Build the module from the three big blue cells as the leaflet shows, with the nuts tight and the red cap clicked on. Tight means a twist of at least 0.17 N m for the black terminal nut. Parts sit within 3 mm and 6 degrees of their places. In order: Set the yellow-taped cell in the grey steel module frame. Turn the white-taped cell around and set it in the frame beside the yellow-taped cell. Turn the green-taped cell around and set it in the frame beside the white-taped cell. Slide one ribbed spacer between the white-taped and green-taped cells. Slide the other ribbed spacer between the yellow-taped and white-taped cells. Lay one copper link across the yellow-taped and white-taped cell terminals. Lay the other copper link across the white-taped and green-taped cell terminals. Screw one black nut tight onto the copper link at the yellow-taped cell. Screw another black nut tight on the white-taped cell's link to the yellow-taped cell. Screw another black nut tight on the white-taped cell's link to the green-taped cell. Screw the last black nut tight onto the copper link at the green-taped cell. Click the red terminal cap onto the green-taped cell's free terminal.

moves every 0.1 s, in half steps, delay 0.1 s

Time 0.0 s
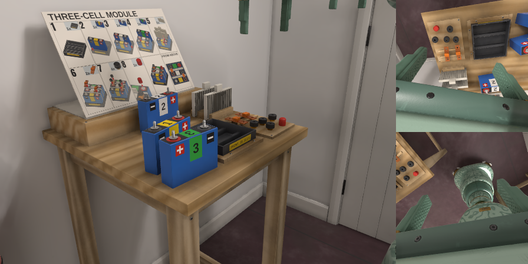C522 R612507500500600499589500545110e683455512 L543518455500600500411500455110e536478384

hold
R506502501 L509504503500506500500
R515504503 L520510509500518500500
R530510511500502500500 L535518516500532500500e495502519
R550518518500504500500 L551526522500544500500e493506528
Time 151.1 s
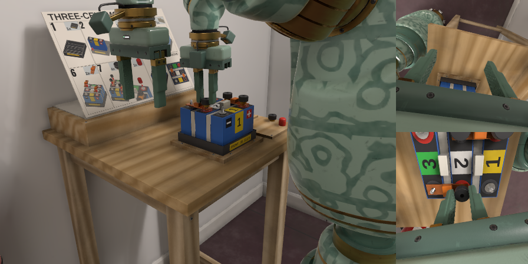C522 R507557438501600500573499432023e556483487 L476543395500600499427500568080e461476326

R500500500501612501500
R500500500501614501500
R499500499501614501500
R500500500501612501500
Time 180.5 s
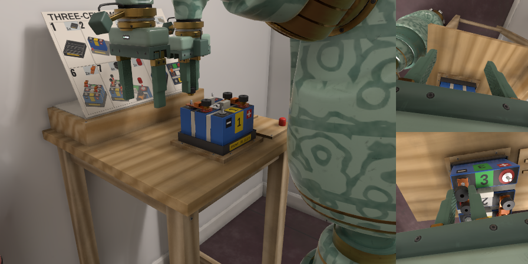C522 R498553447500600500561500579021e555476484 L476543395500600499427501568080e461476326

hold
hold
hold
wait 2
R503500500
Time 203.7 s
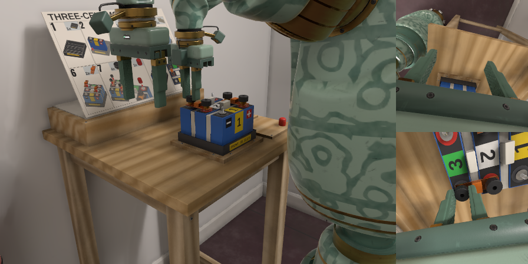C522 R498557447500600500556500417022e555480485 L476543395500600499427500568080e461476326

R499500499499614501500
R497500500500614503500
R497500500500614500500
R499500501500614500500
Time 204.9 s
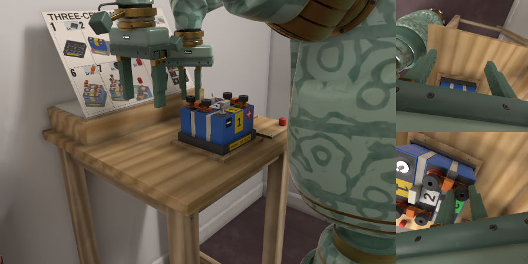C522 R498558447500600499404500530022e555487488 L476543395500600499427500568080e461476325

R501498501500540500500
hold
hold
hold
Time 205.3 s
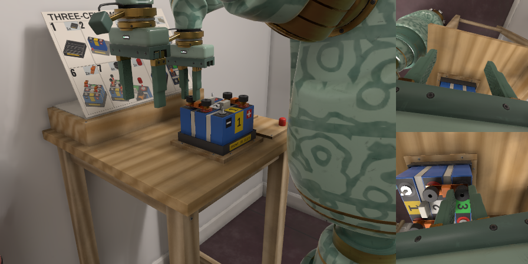C522 R498558447500600499415501552022e555488488 L476543395500600499427500568080e461476326

R501498501501476501510
R501498501501450501507
R501500501500424500500
R500500500501408499500
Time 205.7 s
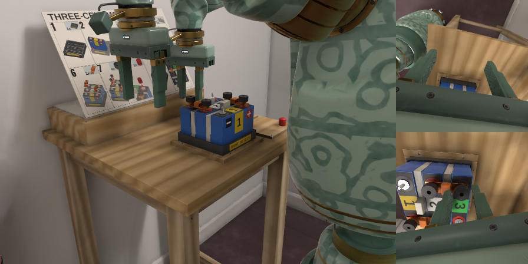C522 R498557447500600500405500530029e556487488 L476543395500600499427500568080e461476326

R501498499501400499500
R501498499500396500500
R500500500500394500500
R500498500500396500500
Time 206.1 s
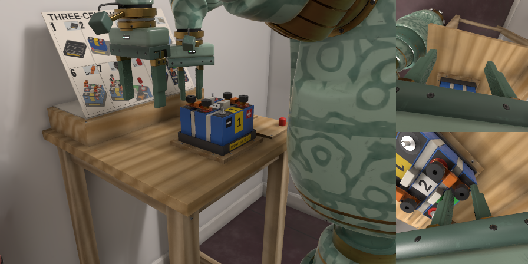C522 R498558447500600500409500458029e555484487 L476543395500600499427501568080e461476326

R501498499500396500500
R501500499500394500500
R501500501500396500500
R500498500500396500500
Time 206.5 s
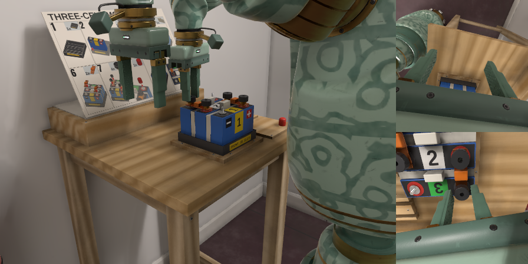C522 R498558447500600499464500407029e555482486 L476543395500600499427501568080e461476326

R500498500500396500500
R501498499500396500500
R501498499501394501500
R501500499501394501500
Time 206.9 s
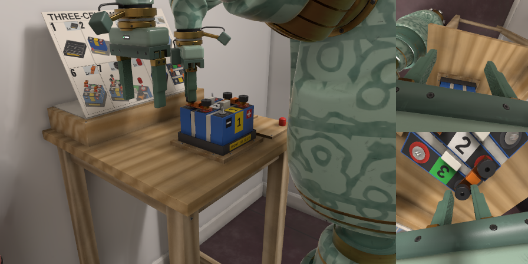C522 R498557447500600499539499408029e555480485 L476543395500600499427501568080e461476326

R503500500500394500500
R501500501501396499500
R500498500501396499500
R500498500500402500500
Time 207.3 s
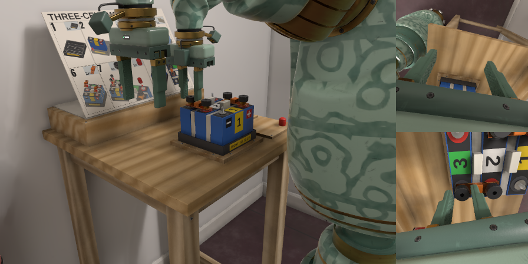C522 R498558447500600500592500461029e555479484 L476543395500600499427501568080e461476326

R500498500500418500500
R501498501500444500470
R501500499500506500500
R500500500500568500500
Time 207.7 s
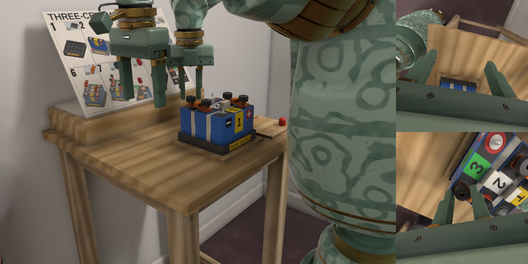C522 R498557447500600500600500510023e555478484 L476543395500600499427500568080e461476326

R500500500500598500500
R500500500500604500500
R500500500499604501500
R500500500499604501500
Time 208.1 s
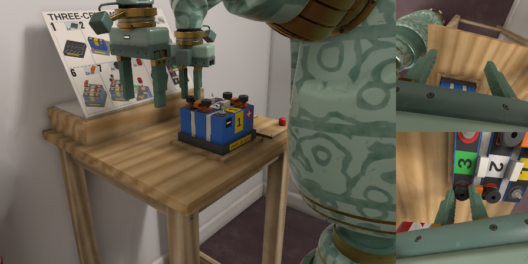C522 R498557447500600500582500443023e555479485 L476543395500600499427500568080e461476326

R500500500500604500500
R500500500500604500500
R500500500500604500500
R500500500499602501500
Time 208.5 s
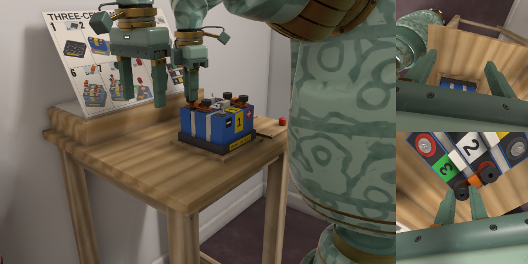C522 R498557447500600500520500402023e555481485 L476543395500600499427500568080e461476325

R500500500499602501500
R499500501500602500500
R499500501500604500500
R499500501499600501500
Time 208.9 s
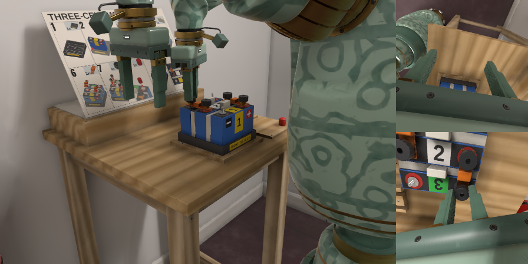C522 R498557447500600500447500415023e555482486 L476543395500600499427500568080e461476325

R499500501499584501500
R499500501500568500500
R499500501501552501500
R500500500501542501500
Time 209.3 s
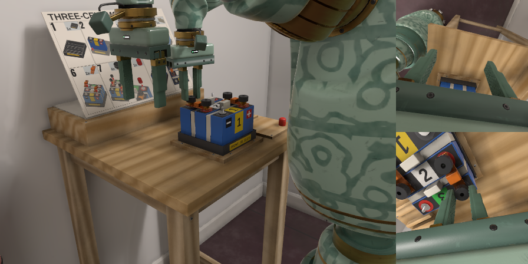C522 R498557447500600500409500458023e555484487 L476543395500600499427500568080e461476326

R501500499500528500500e501512504
R501500499500518500500
R501500499500512500500
R501500499500512500500
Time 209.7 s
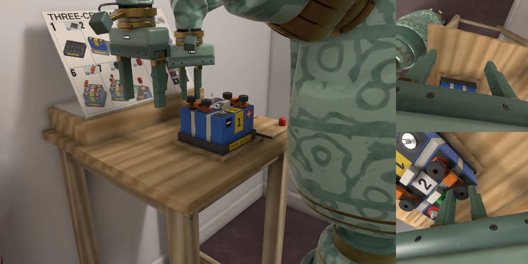C522 R498557447500600500403500476022e555485487 L476543395500600499427501568080e461476326

R501500499500512500500
R500500500500514500500
R500500500499522501500
R500500500499532501500
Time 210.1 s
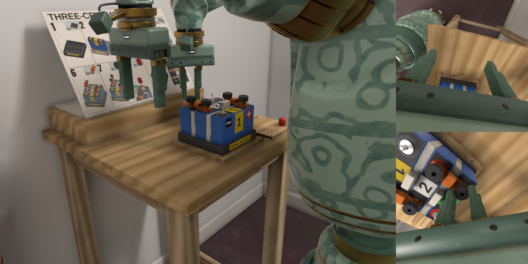C522 R498557447500600500401500486021e555486487 L476543395500600499427500568080e461476326

R500500500500528500500
R500500500500520500500
R500500500500492500500
hold
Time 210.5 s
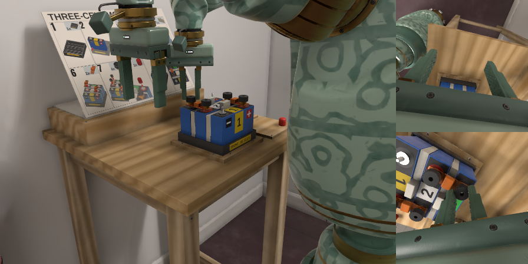C522 R498557447500600500400500502021e556486488 L476543395500600499427500568080e461476326

hold
hold
hold
R500500500500510500500
R500500500500520500500
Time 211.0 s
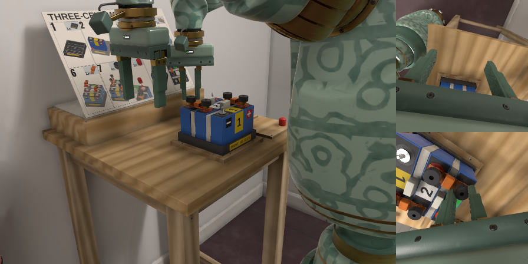C522 R498557447500600500400500497021e555486488 L476543395500600499427500568080e461476326

hold
R501500499499508501500
hold
hold
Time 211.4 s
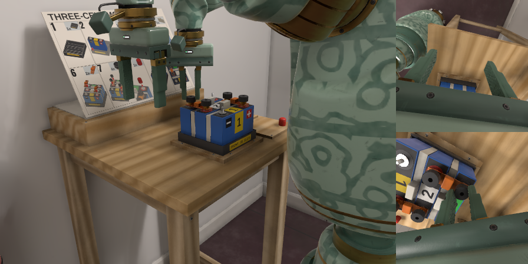C522 R498557447500600499400500505021e556487488 L476543395500600499427501568080e461476326

R500500500500502500510
R500500500500502500509
hold
R501498499
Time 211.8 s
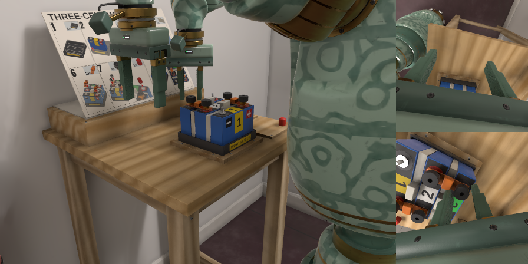C522 R498558447500600499400500506030e556487488 L476543395500600499427501568080e461476326

R501494499
R501480499
R507468502
R536468513
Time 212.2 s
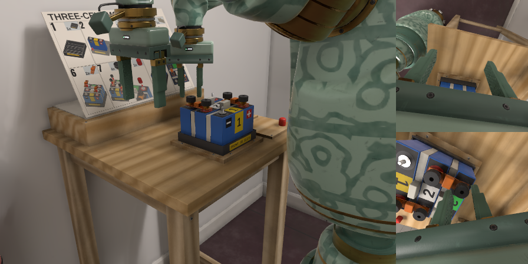C522 R498554447500600499400500506030e556485488 L476543395500600499427501568080e461476326

R567476523
R588486531
R596494534501500499500
R599500534
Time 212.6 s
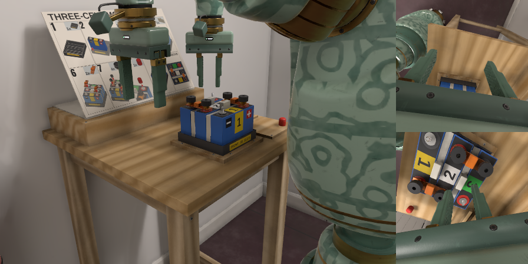C522 R515551453499600500400499506030e569481499 L476543395500600499427501568080e461476325

R598500533
R600500533
R600500533
R600500536
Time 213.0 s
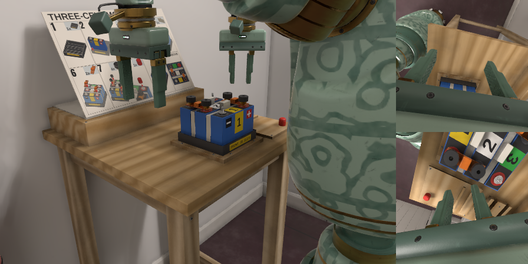C522 R535550460499600500400499506030e587481509 L476543395500600500427501568080e461476325

R599502534
R598508533
R595518532
R579542528
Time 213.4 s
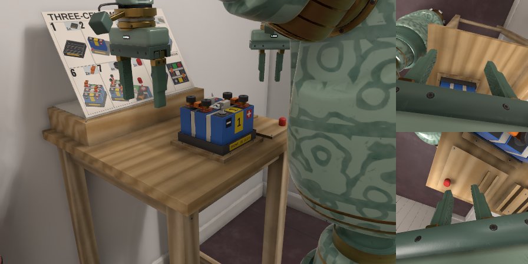C522 R555552467499600500400499506030e608482514 L476543395500600500427501568080e461476325

R560568521e559534508
R535584511e521540505
R514584503
R503570500
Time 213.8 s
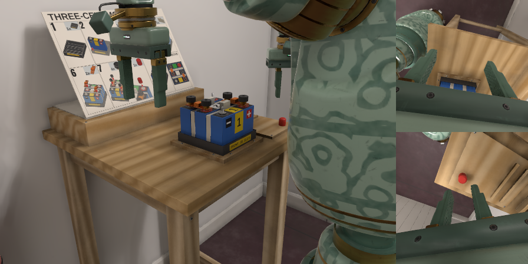C522 R564569469500600500400500506030e615491515 L476543395500600499427501568080e461477325

R500546500
R500522500
hold
R500500500
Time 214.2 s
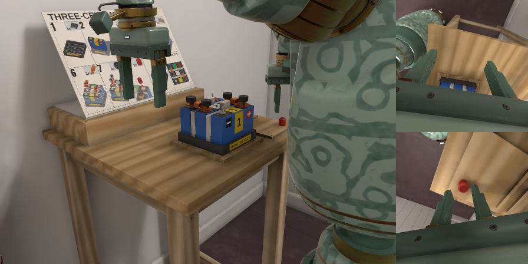C522 R564575470500600500400500506030e614495516 L476543395500600499427500568080e461477325

hold
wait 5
R499516501
R497532503
R497538503
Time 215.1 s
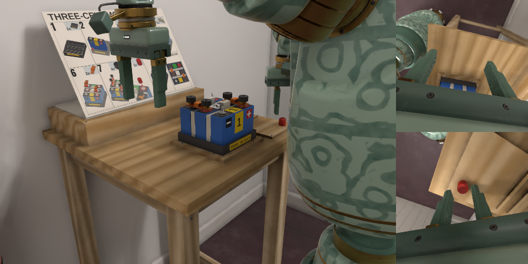C522 R564578470500600500400500506030e613497516 L476543395500600499427500568080e461477325

R499532501
R500520500
hold
hold
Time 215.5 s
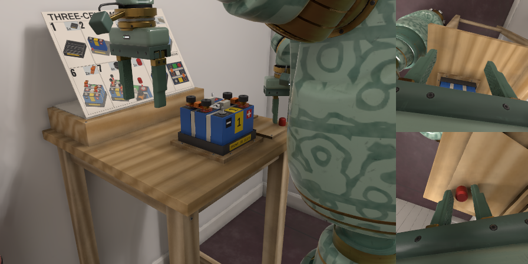C522 R563583470500600500400500506030e612500516 L476543395500600499427500568080e461477325

R501498499500500500469
hold
hold
hold
R500496500
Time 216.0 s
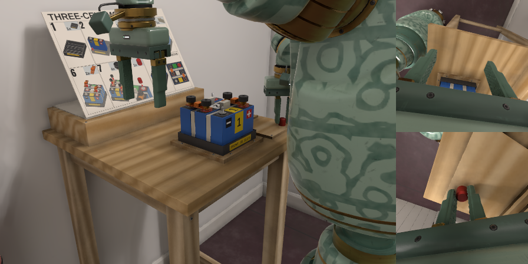C522 R564583470500600500400500506019e612500516 L476543395500600499427501568080e461477325

R500482500
R499462499e503472500
R487438495
R472424493
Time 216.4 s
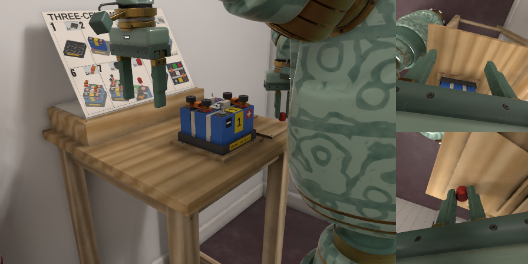C522 R562575470500600500400500506019e612495516 L476543395500600499427500568080e461476326

R448428491
R424440488
R410450485
R406456483
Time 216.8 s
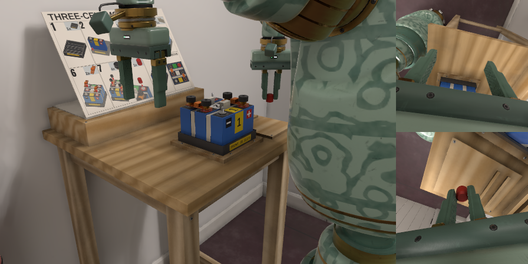C522 R548562468501600500400501506019e599488514 L476543395500600499427501568080e461476326

R407458485501500501500
R409460483e423470470
R409460483e429472467
R407462485
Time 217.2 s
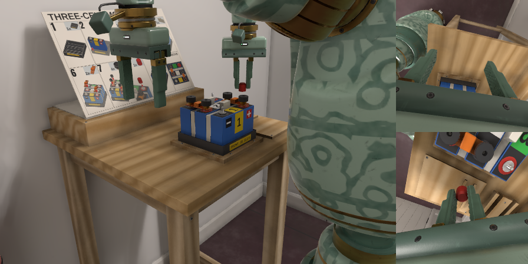C522 R528554465501600501400501506019e583482507 L476543395500600499427500568080e461476326

R413474485
R428488487
R456510494
R485526498
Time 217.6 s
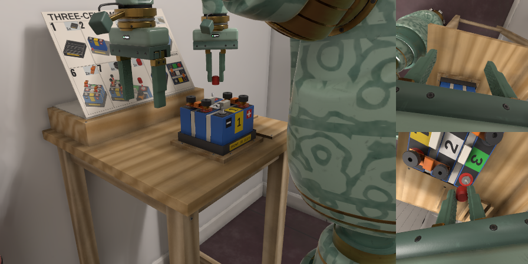C522 R512551462501600500400501506019e571481501 L476543395500600499427500568080e461476326

R500522500
hold
hold
hold
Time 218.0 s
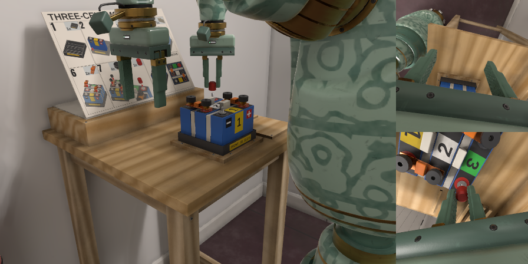C522 R512554462500600501400500506019e571483501 L476543395500600499427500568080e461476326

R503502500
R503508500
R501510499499500499500
R501510499
R500510500
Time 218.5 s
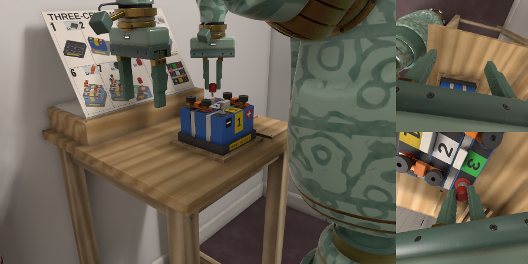C522 R513555462501600500400501506019e571484501 L476543395500600499427501568080e461476326

R500508500
R500508500
R501508499
R501508499
